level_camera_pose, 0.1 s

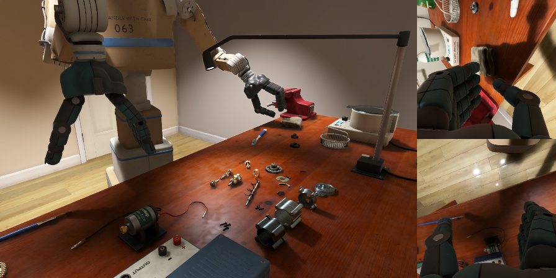R -233 205 541, 0 100 0, 87 0 48, 156, tips 0 -96 181, 43 93 184, 14 93 184, -14 93 184, -43 93 184. L 301 267 1167, 66 71 -27, -65 71 27, 28, tips 0 28 180, 43 -25 183, 14 -25 183, -14 -25 183, -43 -25 183. Camera 1094, 0 33 94, 100 0 0
R442551385500600500587500548156t500500500i500500500m500500500r500500500l500500500 L575567542566571473435571527028t500500500i500500500m500500500r500500500l500500500

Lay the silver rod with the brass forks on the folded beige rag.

L576567543565571474434570528028i500501500l500501500
